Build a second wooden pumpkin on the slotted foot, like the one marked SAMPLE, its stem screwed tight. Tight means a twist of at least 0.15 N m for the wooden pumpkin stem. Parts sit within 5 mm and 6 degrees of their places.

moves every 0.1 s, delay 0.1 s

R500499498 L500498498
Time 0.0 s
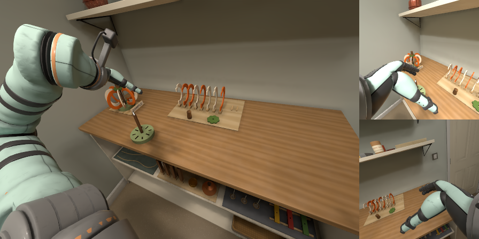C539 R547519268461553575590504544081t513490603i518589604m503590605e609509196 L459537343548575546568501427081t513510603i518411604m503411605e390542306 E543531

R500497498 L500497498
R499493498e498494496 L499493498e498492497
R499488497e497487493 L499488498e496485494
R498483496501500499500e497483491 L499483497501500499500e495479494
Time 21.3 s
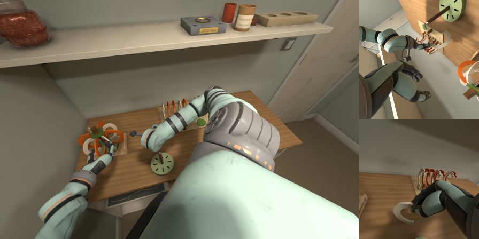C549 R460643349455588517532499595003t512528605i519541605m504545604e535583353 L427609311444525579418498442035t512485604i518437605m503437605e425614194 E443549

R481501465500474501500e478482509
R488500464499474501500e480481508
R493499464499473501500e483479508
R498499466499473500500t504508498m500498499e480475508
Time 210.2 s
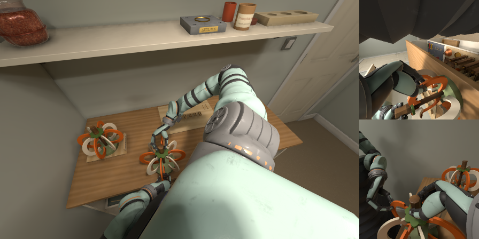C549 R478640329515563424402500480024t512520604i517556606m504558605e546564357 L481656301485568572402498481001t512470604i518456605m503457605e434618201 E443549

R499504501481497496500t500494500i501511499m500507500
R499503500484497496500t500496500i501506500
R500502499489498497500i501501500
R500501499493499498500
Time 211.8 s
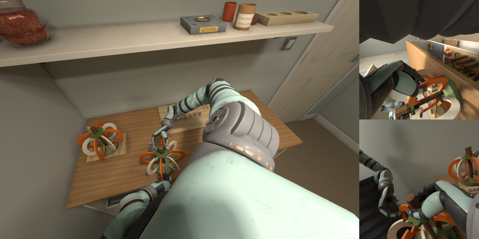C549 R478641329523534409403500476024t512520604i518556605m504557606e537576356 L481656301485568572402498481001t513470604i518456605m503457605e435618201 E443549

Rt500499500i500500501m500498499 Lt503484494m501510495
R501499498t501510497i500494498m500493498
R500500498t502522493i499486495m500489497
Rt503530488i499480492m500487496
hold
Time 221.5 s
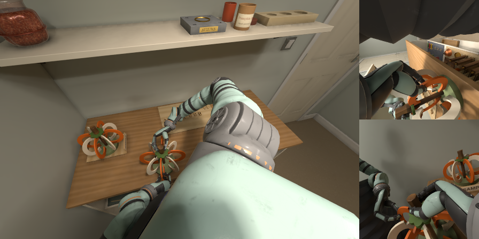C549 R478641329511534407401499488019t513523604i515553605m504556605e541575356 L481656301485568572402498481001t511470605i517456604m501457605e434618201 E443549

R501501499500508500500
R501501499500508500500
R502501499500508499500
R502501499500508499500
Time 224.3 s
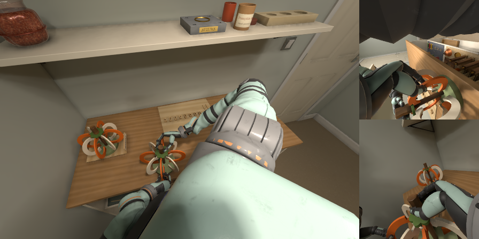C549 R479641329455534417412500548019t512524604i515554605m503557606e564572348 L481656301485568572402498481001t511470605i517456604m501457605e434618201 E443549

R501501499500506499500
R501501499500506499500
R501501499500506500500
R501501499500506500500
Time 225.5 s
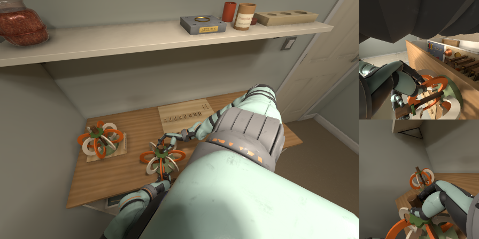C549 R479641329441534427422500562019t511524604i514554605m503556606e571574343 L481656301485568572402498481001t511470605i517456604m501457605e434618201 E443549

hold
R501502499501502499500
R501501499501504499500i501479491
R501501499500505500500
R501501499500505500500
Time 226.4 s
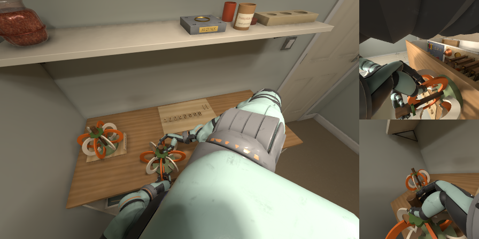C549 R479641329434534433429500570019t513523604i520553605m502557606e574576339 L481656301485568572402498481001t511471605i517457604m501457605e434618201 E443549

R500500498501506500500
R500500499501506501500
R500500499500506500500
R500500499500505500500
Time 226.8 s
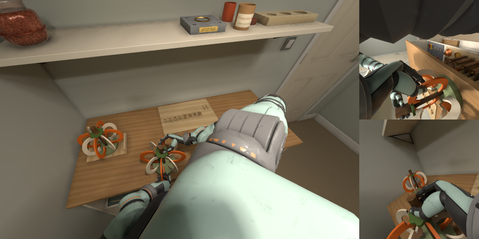C549 R479641329429534438434500575019t512523604i520554605m502557606e578578335 L481656301485568572402498481001t511471605i517457604m501457605e434618201 E443549

R500500499500505500500
R500500499500504500500i497481492
hold
R500500500501502500500
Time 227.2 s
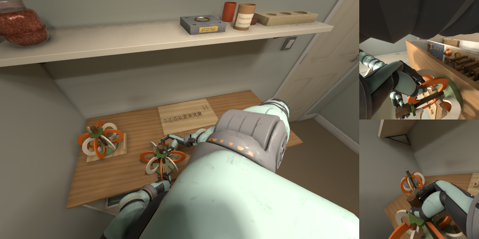C549 R479641329426534442438500578019t512524604i519554605m502557606e580580332 L481656301485568572402498481001t511471605i517457604m501457605e434618201 E443549

Rt503529489i499480491
R500501499500501500500
hold
hold
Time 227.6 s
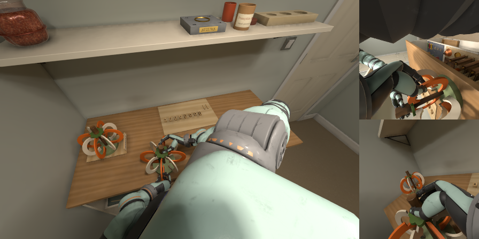C549 R479641329426534442438500579019t513523604i521553605m502557606e581581331 L481656301485568572402498481001t511471605i517457604m501457605e434618201 E443549

R499499499t501522492i497485494m501489495
R499498499t500508498i498495499m500496499
Rt500499500i500501500m500501500
Rt500499500i500501500m500501500
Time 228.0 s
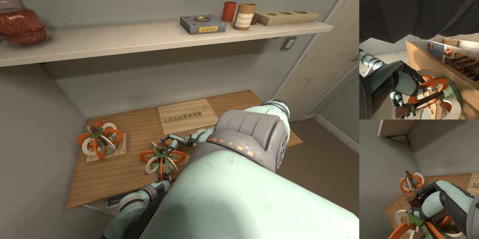C549 R479641329426534442438500579020t513523604i521554606m503557606e581581331 L481656301485568572402498481001t511471605i517457604m501457605e434618201 E443549

R499499500500495501500t500499500i501502500m500502500
R498499501500488501500t500499500i500502500m500502500
R497499502501481500500t500495500i500507500m500505500
R497499503501475500500t500491500i499509500m500507500
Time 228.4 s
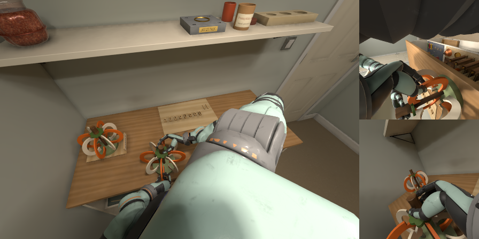C549 R479641329433534434429499571025t513520604i521556606m502559606e576578337 L481656301484568572402498481001t511471605i517457604m501457605e434618201 E443549

R496498504500468500500i498508499m501505499
R496497503500464499500t500496500i497504499
R496498502501464498500
R496498501501467498500t500501500
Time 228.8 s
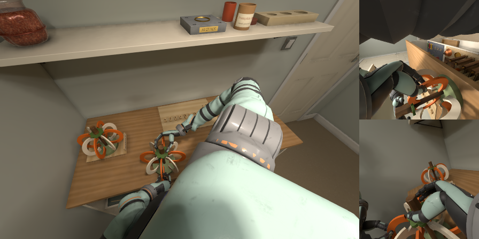C549 R479641329471534410405498530040t513513604i519565605m503565605e559572350 L481656301484568572402498481001t511471605i517457604m501457605e434618201 E443549

R496498500500472499500
R497498499500477499500
R498498498501483500500
R498499498501489500500
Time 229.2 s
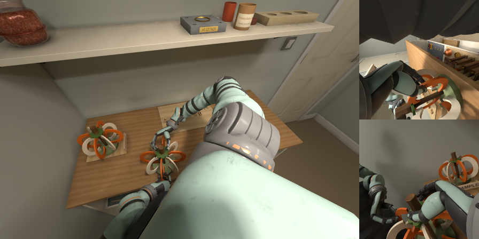C549 R479641329508534406400500491039t513513604i518565605m503565605e544574355 L481656301485568572402498481001t511471605i517457604m501457605e434618201 E443549

hold
hold
hold
R501497498t500505500i500496500m500495500
R501496498
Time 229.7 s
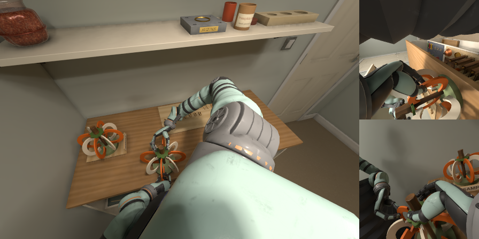C549 R479641329514534407401500485039t513513604i518565605m503565605e540575356 L481656301485568572402498481001t511471605i517457604m501457605e434618201 E443549

hold
Rt500504500i500496500m500495500
Rt500504500m500495500
Ri500496500
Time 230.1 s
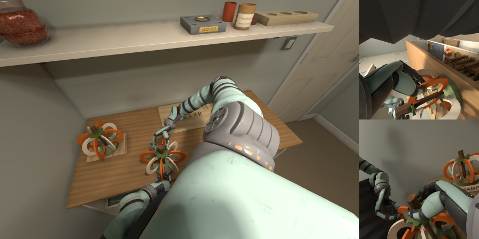C549 R479641329514534407401500485030t513518604i518561605m503560605e540574356 L481656301485568572402498481001t511471605i517457604m501457605e434618201 E443549

Rt500504500i500497500m500495500
Rt500504500i500497500m500501500
Rt500499500i500497501m500501500
Ri500497501
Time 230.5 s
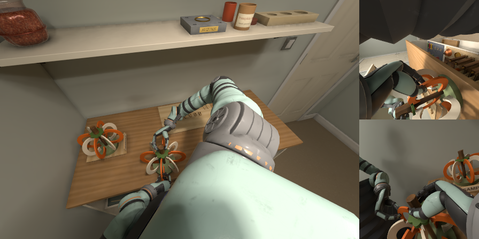C549 R479641329514534407401500485023t513521605i518556605m503557606e540574356 L481656301485568572402498481001t511471605i517457604m501457605e434618201 E443549

R501499498t500505499i500498500m500497499 Lt503483494i500503499
R501500498t501518495i499491497m500493498
Rt503529489i499484493m500489496
Rt503531487i499481492m500489496
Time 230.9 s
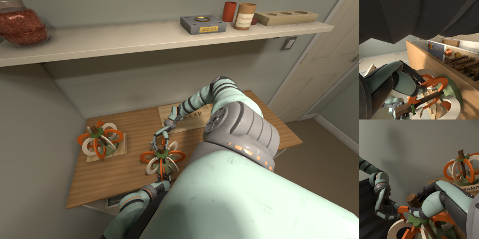C549 R479641329514534407401500485021t513522604i518555606m503557605e540574356 L481656301485568572402498481001t511471605i517457605m501457605e434618201 E443549

R500500499500501500500i499481492m501488496
R500500499500502500500
R501499499500504500500
R501499499500505499500t502530487
R501500499500505499500
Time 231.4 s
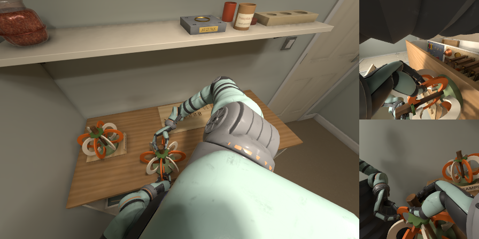C549 R479641329511534407401499488019t514524604i517554605m504556605e541574356 L481656301485568572402498481001t511471605i517457605m501457605e434618201 E443549

R501500499500505500500
R501500499500506500500
R502500499500506500500
R501500499501506500500
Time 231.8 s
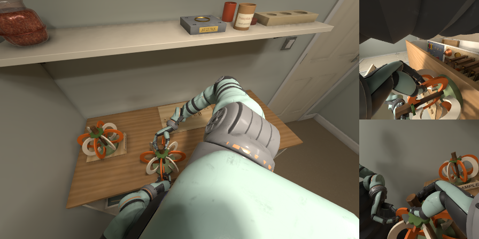C549 R479641329504534406400500496019t513524604i517555605m504556606e544574355 L481656301485568572402498481001t511471605i517457605m501457605e434618201 E443549

R501500499501506500500
R501500499500506500500
R501500499500506500500m500487494
R501500499500506500500
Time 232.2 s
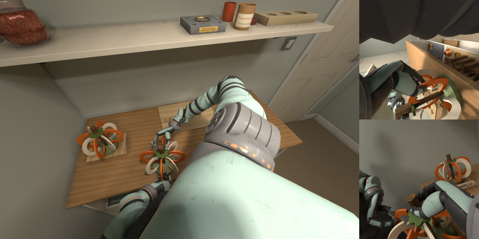C549 R479641329496534406400500504019t513525604i517555605m504557606e547573355 L481656301485568572402498481001t511471605i517457605m501457605e434618201 E443549

R501500499500506500500
R501500499500506500500
R501500499500506500500
R501500499500506500500
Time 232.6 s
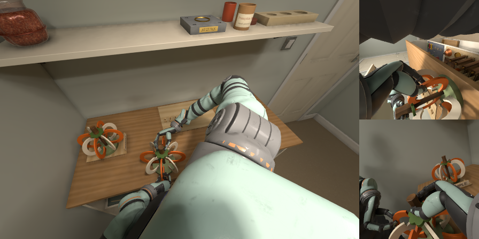C549 R479641329489534407401500511019t512525604i517555605m504557606e550572354 L481656301485568572402498481001t511471605i517457605m501457605e434618201 E443549

R501500499500507500500
R501500499500507500500
R501500499500506500500
R501500498500506500500
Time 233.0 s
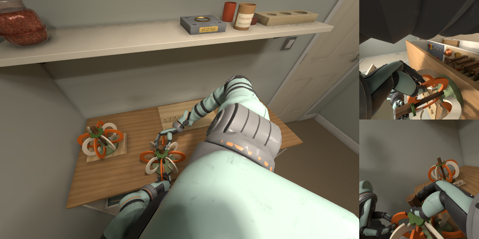C549 R479641329481534408402500520018t512525604i517555605m504557606e553571353 L481656301485568572402498481001t511471605i517457604m501457605e434618201 E443549

R501500498501506500500
R501500498501506500500t505528488i500480492
R501500497500506499500
R501500498500506500500
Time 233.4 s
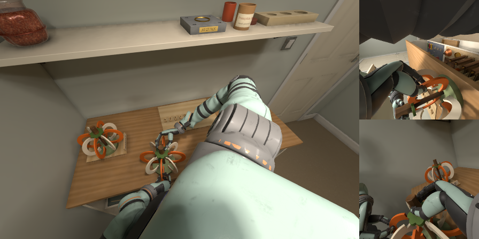C549 R479641329475534410404499527018t512525604i517555605m504556605e556571352 L481656301485568572402498481001t511471605i517457604m501457605e434618201 E443549

R500500498500506500500
R500500497500506500500
R501500497500506500500
R501500497500505500500
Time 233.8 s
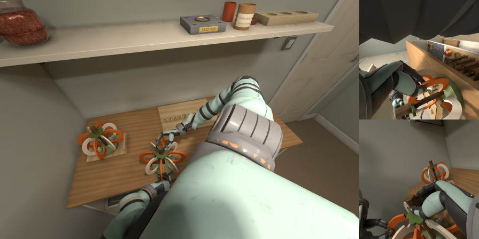C549 R479641329467534412407500535017t513526604i519555605m505556605e559571351 L481656301485568572402498481001t511471605i517457604m501457605e434618201 E443549

R501500497500503500500
R500500497500502500500
hold
hold
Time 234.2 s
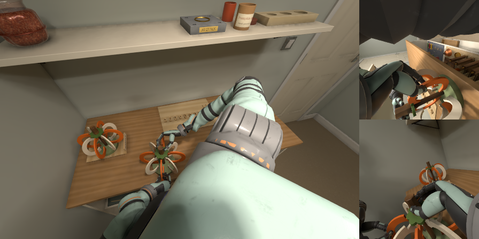C549 R480641329463534414408500540017t513526603i519555605m505556605e561571350 L481656301484568572402498481001t511471605i517457604m501457605e434618201 E443549

R500499498t503520492i498485494m499491496
Rt501507498i499495499m500497499
Rt500499500i500501500m500501500
R499499497500500500500t500499500m501502500
R498499497500495500500t500498500i500501500m500502500
R497499497500489500500t500498500i500502500m500502500
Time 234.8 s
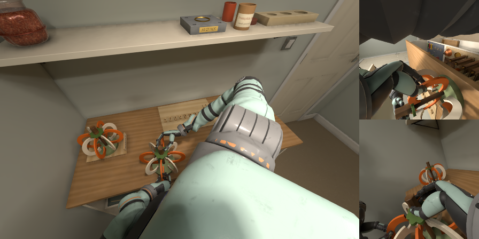C549 R480641329462534414408500540020t513525604i519557606m504557605e561571350 L481656301484568572402498481001t511471605i517457605m501457605e434618201 E443549

R496499497500483500500t500493500i500505500m500505500
R495499497500478500500t500489500i499509499m500509500
R495499498500478499500t500491501m499509500
R496498499500481499500i499503500m499505500
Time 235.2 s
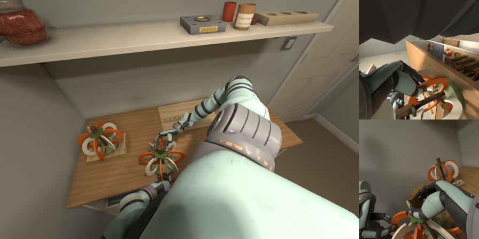C549 R479641328484534407401499517031t513519604i519562606m505563605e552572353 L481656301484568572402498481001t511470605i517457605m501457605e434618201 E443549

R498498499501486500500m499499500
R499499499501490500500
hold
hold
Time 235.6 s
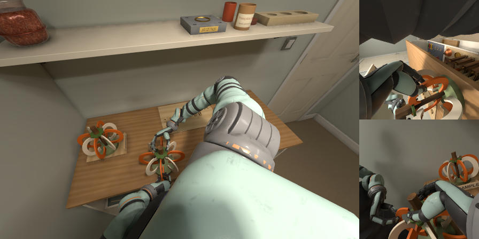C549 R479641328506534406400500494040t513514604i518566605m503566605e544574355 L481656301484568572402498481001t511470605i517457605m501457605e435618201 E443549

hold
R499498499500496500500t500505500i499495500m500495500
R497497499500492500500
R497497499500494500500t500505500i500495500m500495500
